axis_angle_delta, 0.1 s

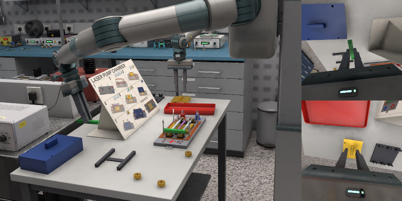R 466 -353 72, 0 0 -100, 100 5 0, 32. L 647 322 130, -28 -1 -96, 5 -100 0, 15. Base. Camera -134 1546 633, 36 -88 -29, -93 -36 -5

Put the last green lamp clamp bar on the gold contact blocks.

right position: 0.0 0.0 0.0
left position: -5.1 -2.6 4.2; rotation: -0.22 0.98 0.01 0.6; gripper: 0.8
base: 0.0 0.0 0.0
